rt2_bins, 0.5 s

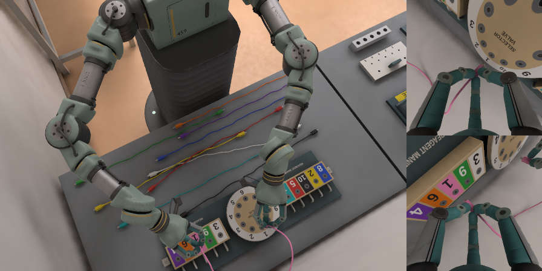R 713 -311 938, 64 39 -66, 57 34 75, 7, tips 0 -17 147, 9 2 143, -8 2 143. L 758 -97 938, 64 -38 -66, -57 34 -75, 7, tips 0 17 147, 9 -2 143, -8 -2 143. Base. Camera 716 -299 1868, -30 17 -94, 48 88 0

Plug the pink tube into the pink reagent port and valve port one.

0 128 128 121 129 128 126 255 128 128 128 128 128 128 128 128 128 128 127 121 127 127 126 255 128 128 128 128 128 128 128 128 128 128 128 128
